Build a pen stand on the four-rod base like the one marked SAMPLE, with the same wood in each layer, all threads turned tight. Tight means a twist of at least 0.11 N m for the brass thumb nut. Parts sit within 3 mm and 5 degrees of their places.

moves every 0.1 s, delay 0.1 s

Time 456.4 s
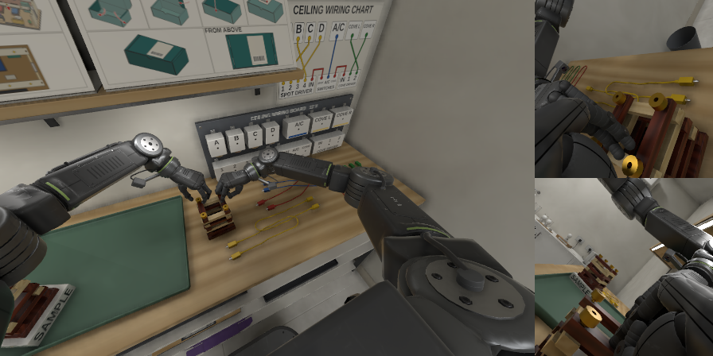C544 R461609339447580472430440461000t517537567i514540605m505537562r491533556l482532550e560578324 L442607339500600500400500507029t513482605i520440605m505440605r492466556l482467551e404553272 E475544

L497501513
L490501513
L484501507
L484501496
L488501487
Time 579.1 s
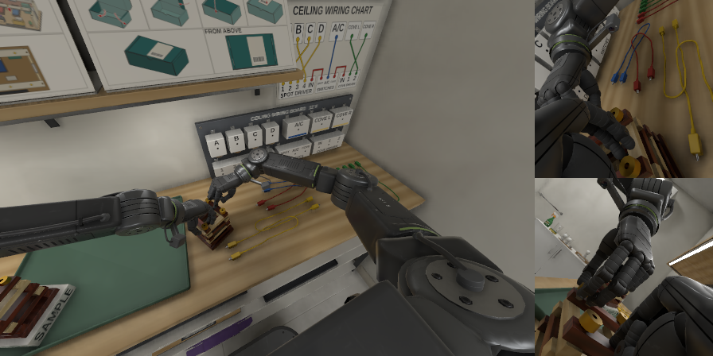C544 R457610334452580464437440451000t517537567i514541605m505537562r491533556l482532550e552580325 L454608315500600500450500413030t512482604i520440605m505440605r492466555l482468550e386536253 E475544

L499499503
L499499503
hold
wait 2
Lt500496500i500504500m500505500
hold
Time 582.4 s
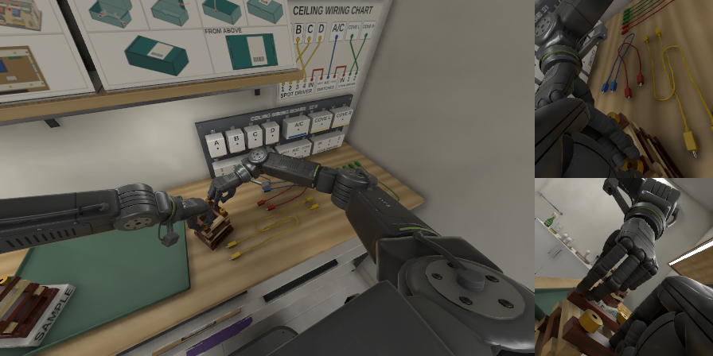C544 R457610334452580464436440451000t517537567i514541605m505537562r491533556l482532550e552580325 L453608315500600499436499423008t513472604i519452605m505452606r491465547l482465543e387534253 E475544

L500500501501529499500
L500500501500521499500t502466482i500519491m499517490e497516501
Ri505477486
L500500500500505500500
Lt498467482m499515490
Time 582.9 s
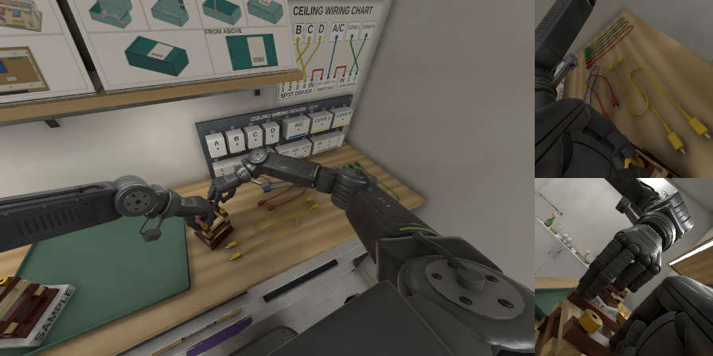C544 R457610334452580464436440451000t517537567i514541605m505537562r491533556l482532550e552580325 L453608315500600500414500449007t517472604i517450605m505454605r491464547l482465542e386540253 E475544

Ri505476486
Ri505477487
Lt497467482
Ri505476486 L500500500500506500500
L500500500500517501500t496467482
L500500500500521501500
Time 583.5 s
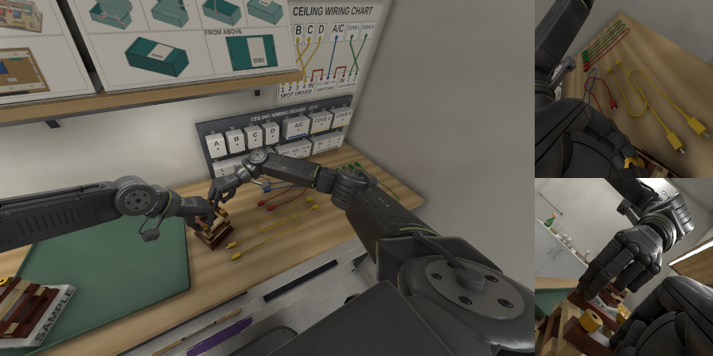C544 R457610334452580464437440451000t517537567i514541605m505537562r491533556l482532550e552580324 L453608315500600500412500452007t517472604i517450605m505454605r491464547l482465542e386541254 E475544

Ri505475486 L500500500500516500500t493470485i499518492m499514492
Lt493469483i499520491
Lt493468482i500521490m499514491
Lt492468482
Ri505476486 Lt491468482i498520491
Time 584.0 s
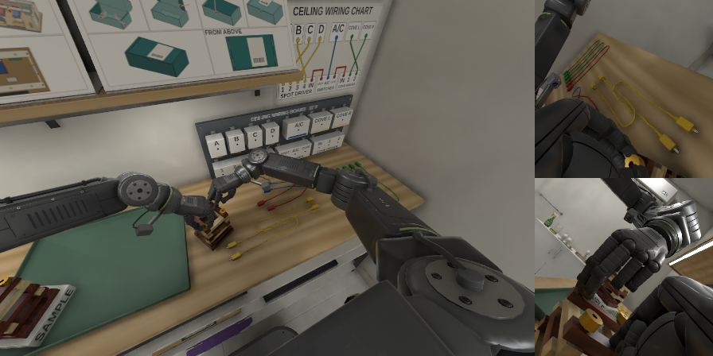C544 R457610334452580464437440451000t517537567i514540605m505537562r491533556l482532550e552580324 L453608315500600500405500469006t518471604i518450605m505455605r491464547l482465542e386545255 E475544

L501500500500502500500
L501500500500512500500
L501499501499522501500e508510511
L501499501499520500500
L501499501500513500500
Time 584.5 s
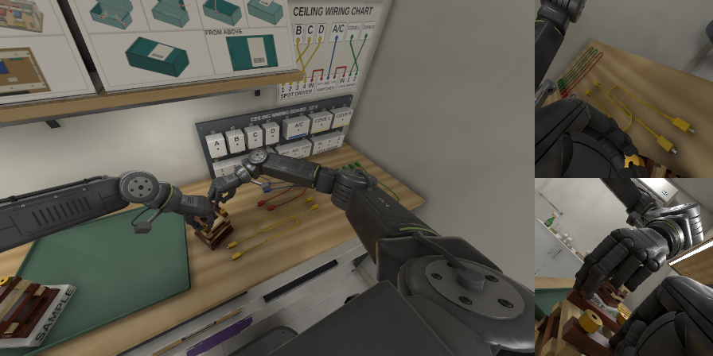C544 R457610334452580464436440451000t517537567i514540605m505537562r491533556l482532550e552580325 L453608316500600500402500479006t518471604i519450605m505455605r491464547l482465542e387547256 E475544

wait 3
Ri505477486
Ri505477487
hold
hold
Ri505478487
hold
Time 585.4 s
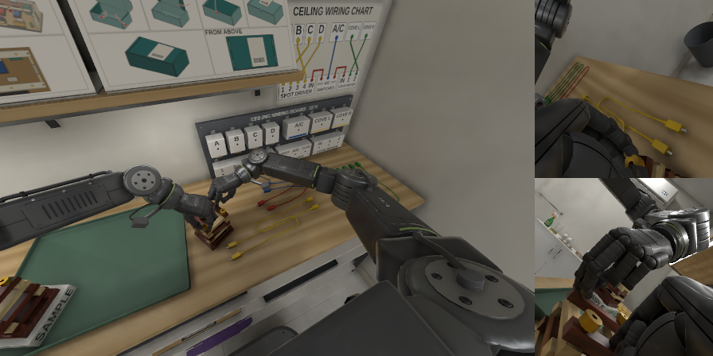C544 R457610334452580464436440451000t517537567i514540605m505537562r491533556l482532550e552580325 L453608316500600500401500490006t518471604i519450605m505455605r491464547l482465542e388549257 E475544

Lt495481492i499511496m500508496
Lt499498500i500501500m500501500
Lt500501500i500499500m500499500
Lt499501500i499498500m500498500
Ri505477487 Lt498501500i499498500m500497500
Lt498502500i500498500m500496500
Lt496507500i500493500m500486500r500501502l500501501
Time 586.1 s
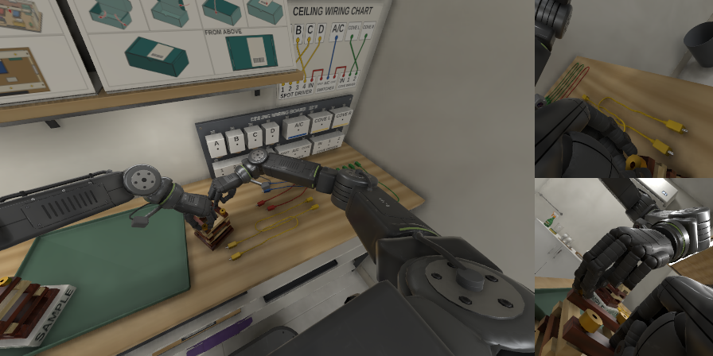C544 R457610334452580464437440451000t517537567i514541605m505537562r491533556l482532550e552580325 L453608316500600500400500490012t519475604i518447606m505454605r491464547l482465542e388548258 E475544

Ri505476487 Lt494510500i501492500m500483500r500502505l500502504
Lt494508500i501494500r500500504l500501503
L499501501t497502500m501496500r500501503l500500504
Ri505477487 Lm501501500r500500502l501500503
Ll501501503
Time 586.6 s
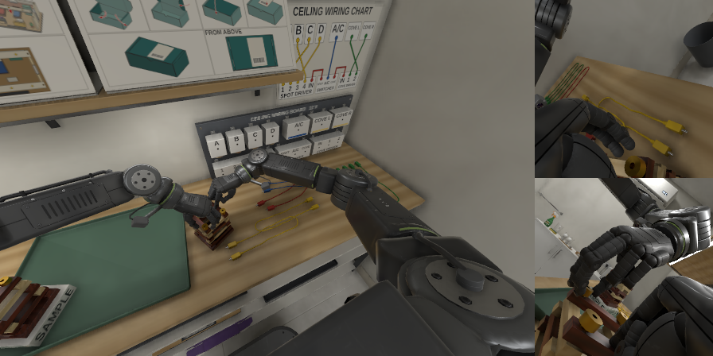C544 R457610334452580464436440451000t517537567i514540604m505537562r491533556l482532550e552580325 L454608316500600500401500490032t513483604i520440606m505438605r492466551l482466547e388548258 E475544

Lm500502500r500500502l501501502
Lt499499500
Lr500500502l500500501
Ll500500501
Lr500500502
hold
R500514499
R500508499 L500495501
R500500499i505478487 L500488501
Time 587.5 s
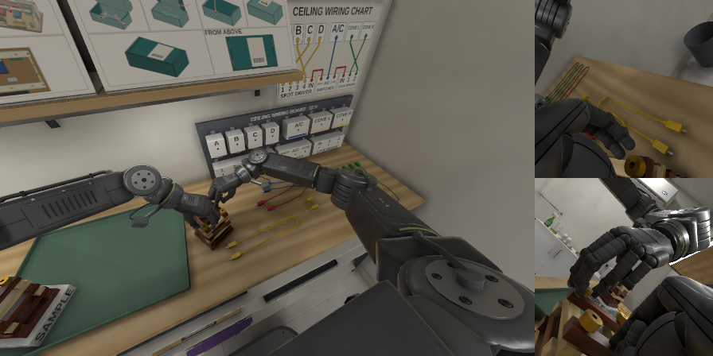C544 R457610334452580464436440451000t517537567i514540605m505537562r491533556l482532550e552580325 L453608316500600500401500490029t512481604i520440606m505440605r492466556l482467550e388548258 E475544

R500488499 L500483500
R501476499 L501482500e500488499
R502471499i504486490 L501487499
R502471498i499504503
R501481497i498508505
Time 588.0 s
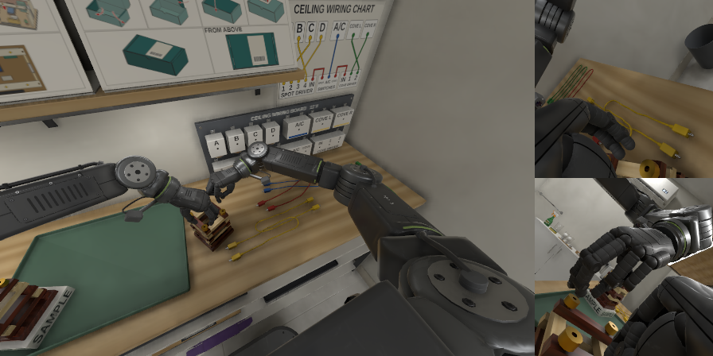C544 R457603333453581465435441451000t517536568i518525596m505537562r491533556l482532550e554577324 L454602315500600500401500490029t512481604i520440606m505440605r492466556l482467550e388545255 E475544

R500490498i498510506 L500499498
Ri499507503
Ri499505502
Ri499503501
Ri499504502
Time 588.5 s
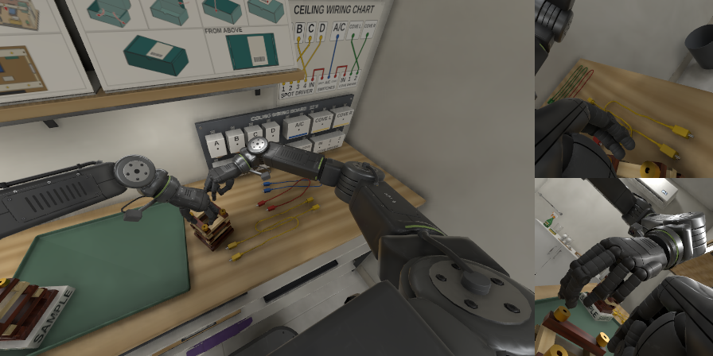C544 R457600333453581465436441451000t517537567i515537603m505537562r491533556l482532550e555575325 L454601315500600500401500490029t512481604i520440606m505440605r492466556l482467550e388544255 E475544

hold
hold
L500500498
hold
hold
L501500498
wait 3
Lt503499500i501498500m500499500
Lt522489499i501485500m500490502r500500502l500500501
Lt540472489i502466495m500468502r499495526l500501509
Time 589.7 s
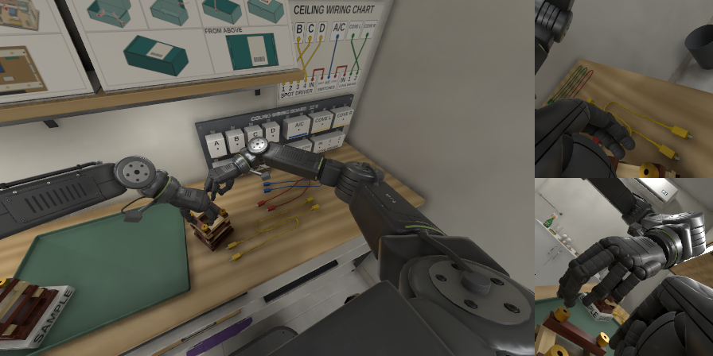C544 R457600333453581465436441451000t517537567i514540605m505537562r491533556l482532550e555576325 L454602314500600500401500490029t513481604i520439606m505440605r492466556l482467550e388544255 E475544

Lt541456475i502450482m499452495r495462545l494485532
Lt521447464i502456477m498445480r494425532l487451534
Lt496454466i500475482m498466483r495421505l482433513
Lt488472479i500490490m499484489r497449485l488447494
Lt493490492i499501501m500494494l495478490
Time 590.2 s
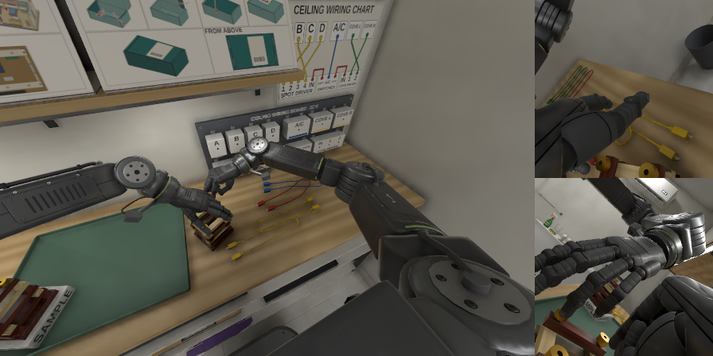C544 R457600333453581465436441451000t517537567i514540605m505537562r491533556l482532550e555576325 L454602314500600500401500490031t559425571i523384586m504380594r486401599l470426588e388544255 E475544

Lt498503502i495519516m499512508r500498498l498495496
Lt496515509i492545524m499551514r501533514l500511507
Lt487527511i493566519m501581492r504571502l508543508
Lt477536504i497557507m502571464r506576472l515562485
Lt475534497i500536498m499538463r505548457l514551469
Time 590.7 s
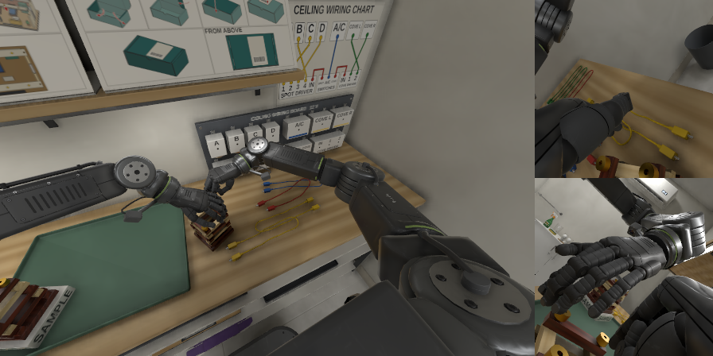C544 R457600333453581465436441451000t517537567i514540605m505537562r491533556l482532550e555576325 L454602314500600500401500490000t544427572i515422607m506425604r487417601l467417585e388544255 E475544

Lt482524495i499509498m499511476r502516466l510523468
Lt491512496
Lt495505498m500501495r500501495
Rt500500502i500502501m500500501 Lt497502498i500501500l500500496
Rt500499512i499513503m500500508 Li501503499l500499497
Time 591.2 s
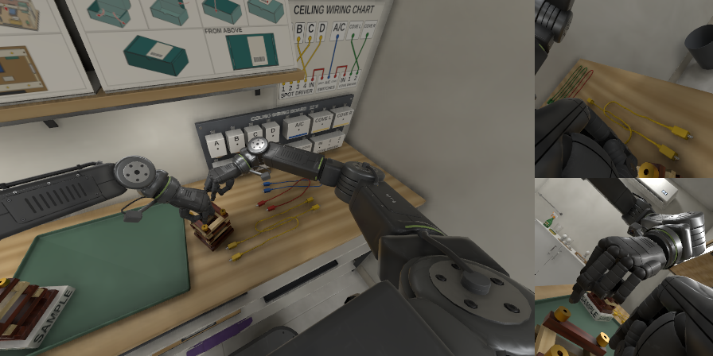C544 R457600333453581465436441451000t517537567i514540605m505537562r491533556l482532550e555576325 L454602314500600500401500490000t520461569i514456606m505462565r491466557l481468553e388544255 E475544

Rt498486530i500530503m499509526
Rt496463535i503539501m499532539
Rt496455523i505534498m500545534l501500500
Rt497466508i505525496m501539518
Rt499483499i504514497m501525503
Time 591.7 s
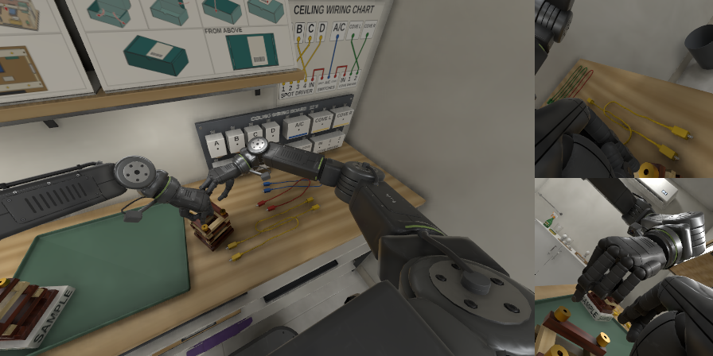C544 R457600333453581465436441451048t514508605i516576608m504562602r491533556l482532550e555576325 L454602314500600500401500490000t518463567i515461604m505463563r492466555l481467550e388544255 E475544

Rt500493499m501513500
Rt500496499i501503499
hold
Rt500508501i500496500m500496499 L500499499500499500500
Rt500514501i500490500m500489499 L498499499501495499500
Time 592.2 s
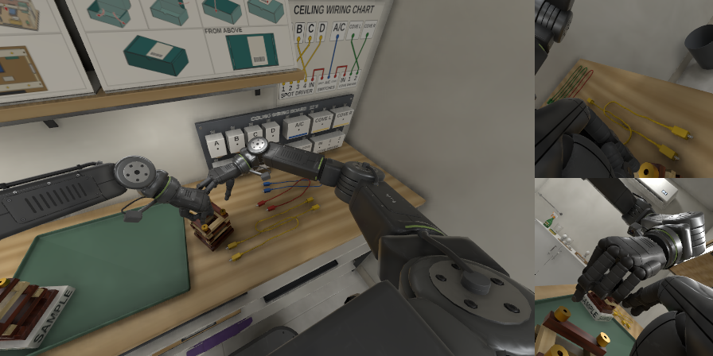C544 R457600333453581465436441451081t513490603i520588605m505589606r491533556l482532550e555576325 L454602314500600500401500490000t518463567i515461604m505463563r492466555l481467550e388544255 E475544

Rt500516501i500488501m500489500 L497498500502491498500
Rt500513500i500492499m500488500 L495498501504486496500
Rt500513500i500492499m500488500 L494498501505483495500
Rt500513500i500490500m500488500 L494498502506481494500
R501499498500500499500t500507500i501488500m500488500 L493498502506480493500
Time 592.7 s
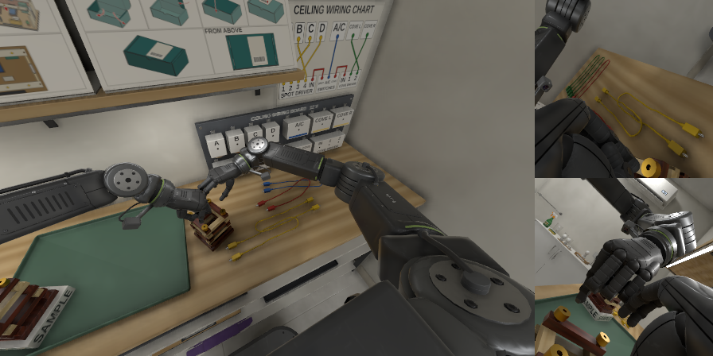C544 R457600333453581465435441451048t513511604i519572605m505571605r491533556l482532550e555576325 L452601315504600504404505474000t518463567i515461604m505463563r492466555l482467550e385544252 E475544

R502499497501502496500t500504500i501490500m500495500 L494499502506480492500e491496484
R503498496502505492500t500502500i500495500m500495500 L494499502505480492500e492494485
R504498494504508488500t500501500i500499500m500499500r500500499 L494500502505480492500
R505497493505510485500t501512498i499495499m500493499r500500498l500501499e512476505 L494500502505479492500
R506498493506511483500t500501500i500498500m500498500r500500499l500501500 L494500502504480492500
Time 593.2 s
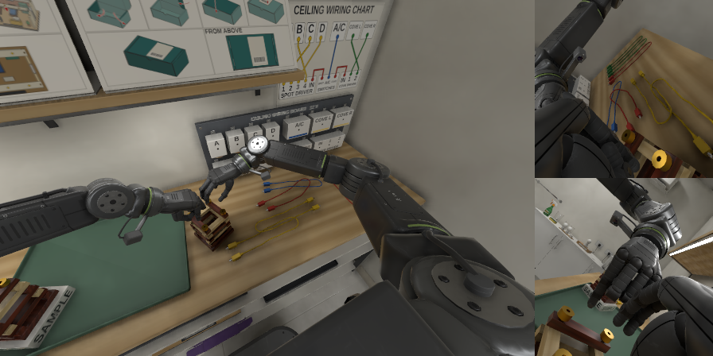C544 R458600332459586469427449454032t513518604i520562605m505562605r492533556l482532550e557573325 L450601317512598514416517449000t518463567i515461604m505463563r492466555l481467550e381542244 E475544

R506498492506512483500t500510498i499494499m500495499l500500499 L494500502504480491500
R506499492507513483500t499495501i500501501m500502501r500500501l500500501 L494500501504481490500e496495490
R506499492507513483500i500501500 L495500501503482490500e493512488
R506500492508513483500 L497500500503485491500e492524488
R506500492508513484500m500501500 L497500500502488494500
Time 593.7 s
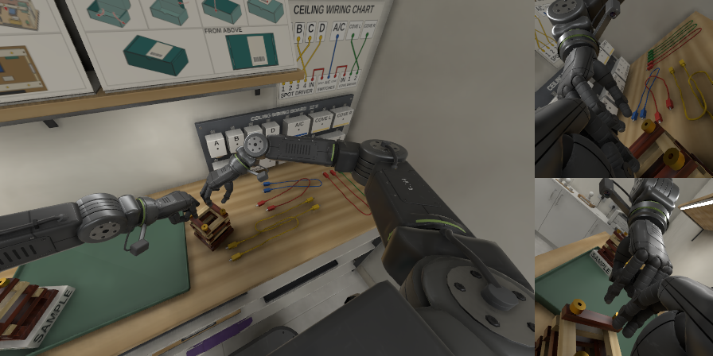C544 R461600330478596483410473464027t513520604i519559605m505560606r492533556l482533550e562562327 L447601319519595523436530429000t518463567i515461604m505463563r492466555l481467550e379539240 E475544

R506501492509513484500 L498500500502492496500
R506501493509513486500 L499500500
R505501494508511488500
R504501495506509491500
hold
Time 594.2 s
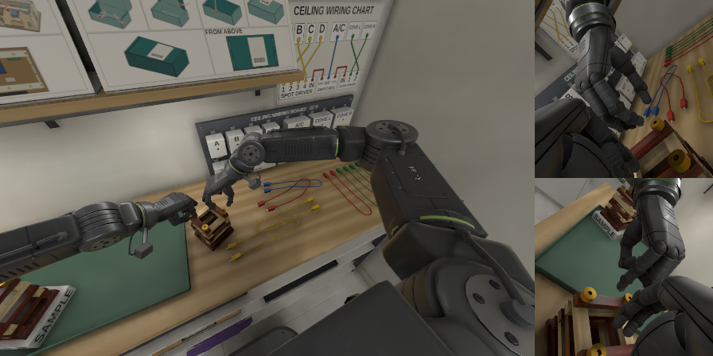C544 R464601328496600497402496479029t512518605i520560605m505560605r492533556l482533550e562551328 L447602319521594527444534425000t518463567i515461604m505463563r492466555l481467550e377547236 E475544

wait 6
L501499499
hold
hold
R501507499 L501507499
R500514499501500499500 L501515499
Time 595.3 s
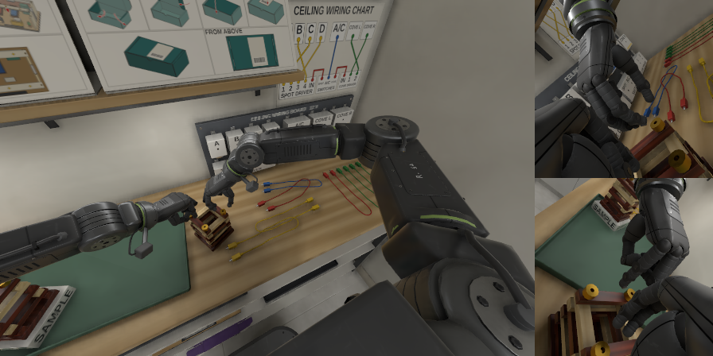C544 R464601327499600499402499482029t512518605i520560605m505560605r492533556l482533550e561548328 L447602319521594527444534425000t518463567i515461604m505463563r492466555l481467550e377547236 E475544

R500518499e496505501 L501519499
R500517499e496504502 L501517499
R501512499 L500511499
L500506499500500501500
hold
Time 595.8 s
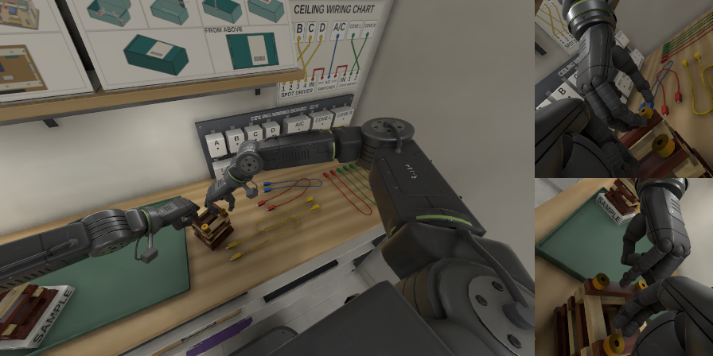C544 R465607327500600500402500482029t512518605i520560605m505560605r492533556l482533550e560550329 L447607319521594527444534425000t518463567i515461604m505463563r492466555l481467550e377551237 E475544

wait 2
R500500499
L501501499
L501503498
L501506498
L501508499
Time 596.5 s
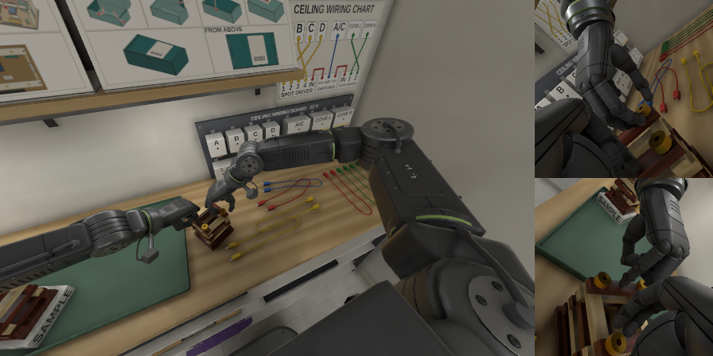C544 R464607327500600500402500482029t512518605i520560605m505560605r492533556l482533550e560550329 L447608319520594527444534425000t518463567i515461604m505463563r492466555l481467550e377552237 E475544

L501509499
L501511499i499499500
L501512500
L500513500
L500514500
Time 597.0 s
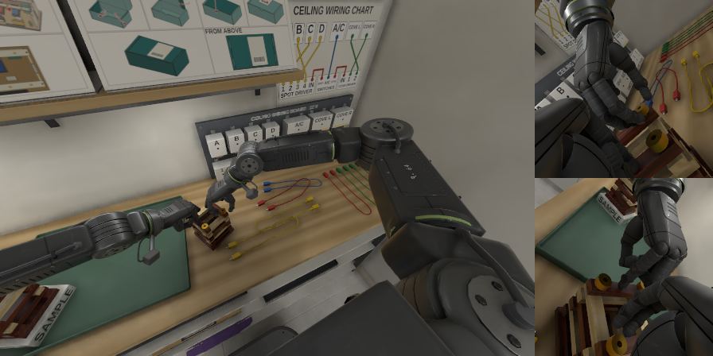C544 R464607328500600500402500482029t512518605i520560605m505560605r492533556l482533550e559550330 L447609320521594528444535425000t518463567i515461604m505463563r492466555l481467550e377553238 E475544

hold
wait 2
R499500500
L500515501
R498500499
R499500500
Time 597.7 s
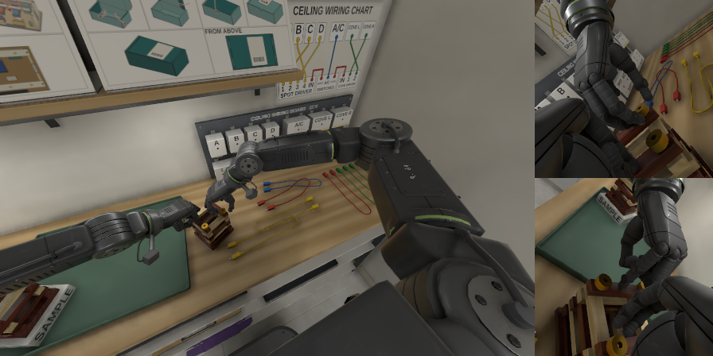C544 R464608328500600500402500482029t512518605i520560605m505560605r492533556l482533550e559550330 L446609320521594528444535425000t518463567i515461604m505463563r492466555l481467550e377553238 E475544

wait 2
Li500498500
L500515500
R500500502
R500500503
hold
Li499498500
hold
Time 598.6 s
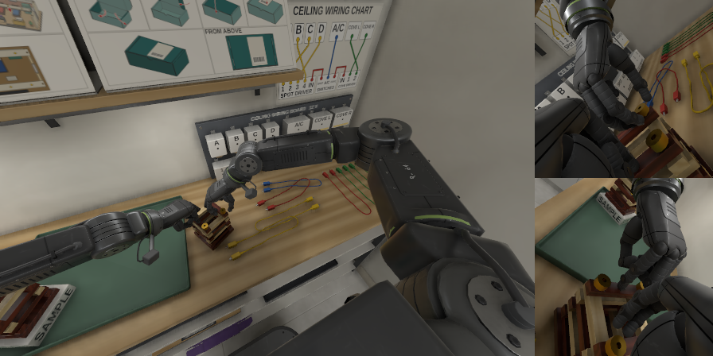C544 R464607328500600500402500482029t512518605i520560605m505560605r492533556l482533550e559550330 L446609320521593528444535425000t518463567i515461604m505463563r492466555l481467550e377553238 E475544

hold
Rt500506500i500496500m500495500 Li499498500
Li499497500
Rt500506500i500496500m500495500 Li499497500
Rt500505500i500496500m500494500 Li499496500
Rt500505500i500496500m500495500 Li499496501
Rt500505500i500496500m500494500 Li499495501
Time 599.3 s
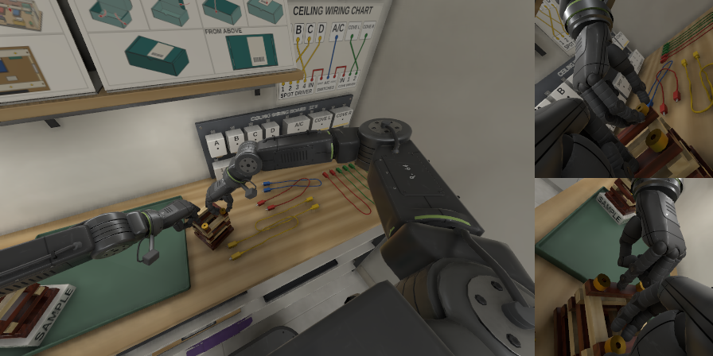C544 R464607328500600500402500482018t513525605i520555605m505555606r492533556l482533550e559550330 L446609320521593528444535425000t518463567i514460604m505463563r492466555l481467550e377553238 E475544

Rt500500499i500496500m500494499
Rt500500499i500496500m500499499 Li499494501
Ri500495500 Li499494501
Ri500495500 Li499493501
Rt501505499i500498499m500497499
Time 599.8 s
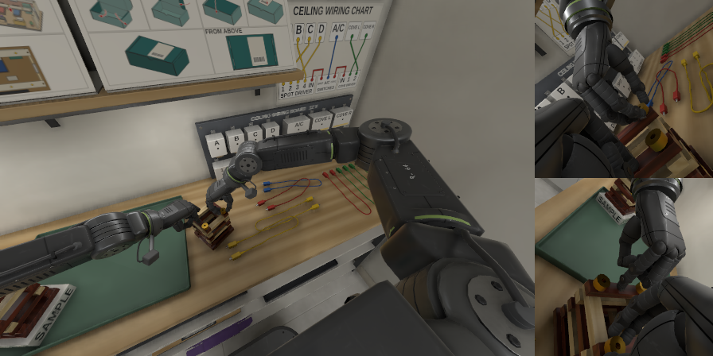C544 R464607329500600500402500482013t512525605i520549605m505551606r492533556l482533550e559550330 L446609320521593528444535425000t518463567i514460605m505463563r492466555l481467550e377553238 E475544

Rt502519494i499493497m499490496r500500498l501500498 Li499493501
Rt503528488i498489494m499486493 Li498492501
Rm499487494r500500497
Ri497489495m500487494l501500498 Li498491501
Rt504526489r500500498
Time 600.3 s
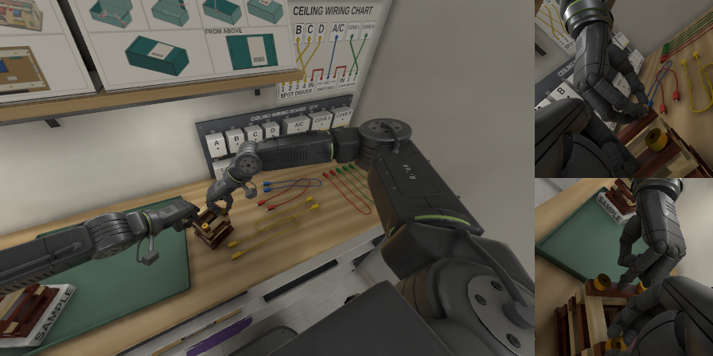C544 R464608328500600500402500482008t512528604i521547604m504550605r492533553l482533548e559550330 L446609320521594528444535425000t518463567i514459605m505463563r492466555l481467550e377553238 E475544

Rt504529486i497487495m500485492r500500498l500500498
Rt505532483i497485493m499483491r500500498l500500498 Li498490502
Rt505534482i497484493m500482490r500500498
Rt506534481r500500498l500500498
R500500500499500500500i497483491r500500498 Li498489502
Ri501482491r500501498l500501498
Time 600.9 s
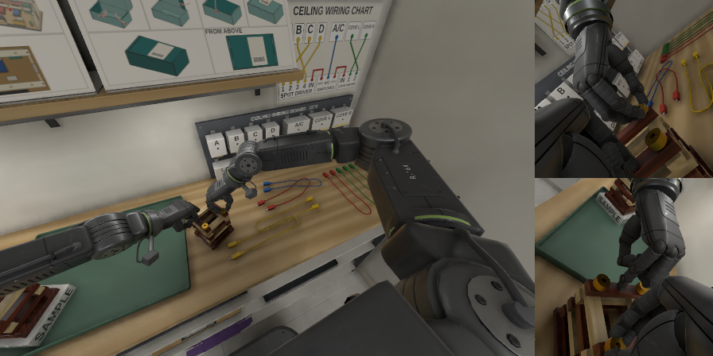C544 R464607328500600500402500482009t511527604i515548605m504549605r492533550l482533545e559550330 L446609320521594528444535425000t518463567i514458605m505463563r492466555l481467550e377553238 E475544

hold
Ri500485493r500501499
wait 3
Rr500501499l500501499
R500500502500501500500 Li498489502
R500500502500509500500 Li498489502
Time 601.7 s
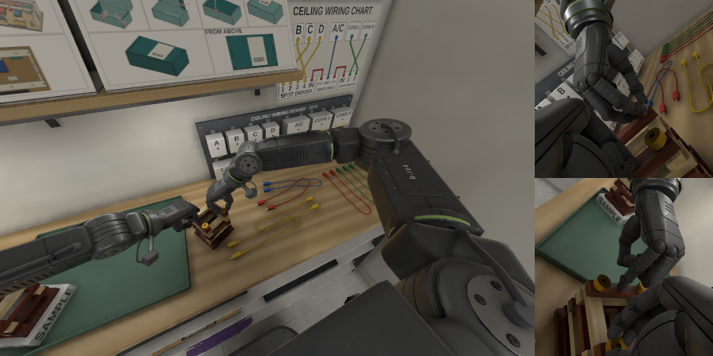C544 R464607329500600500402500482008t512527604i520545604m504550605r492534548l482534543e559550330 L446609320521593528444535425000t518463567i514458605m505463563r492466555l481467550e377553238 E475544

R500500502500518500500
R500500502500526500500r499501499
R500500503500529500500
R500500503500531501500
R500500503500530501500m499481489
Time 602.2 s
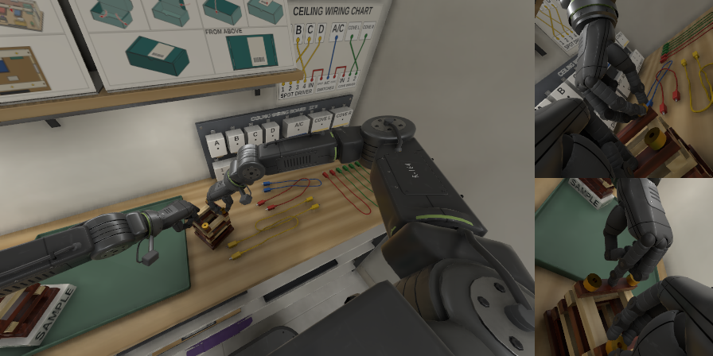C544 R464608329500600500400500506007t509528604i520545604m505550605r491536547l482535543e560549330 L446609320521593528444536425000t518463567i514458605m505463563r492466555l481467550e377554238 E475544

R500500503500522501500
R500500503500513500500t513534482i497488494m499480488
hold
R500500503t515534482m497479488
hold
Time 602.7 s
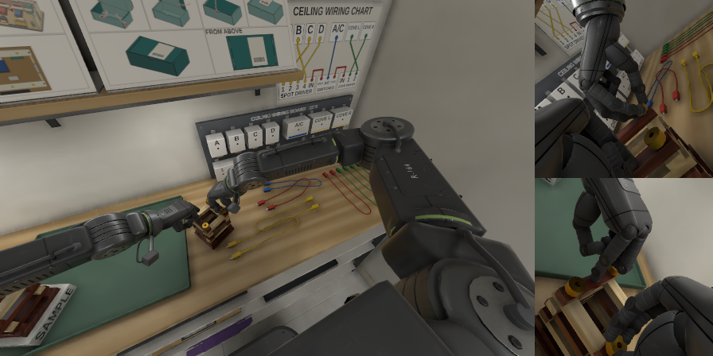C544 R464608329500600501406500534005t506529603i522542603m505551605r491536547l482535543e559549330 L446609320521593528444536425000t518463567i514457605m505463563r492466555l481467550e377554238 E475544

Rt515533481
R500500501499505500500
R500500501499516500500
R500500501499521500500t515534480i494489494m497479487 Li498489502
R500499501500517500500
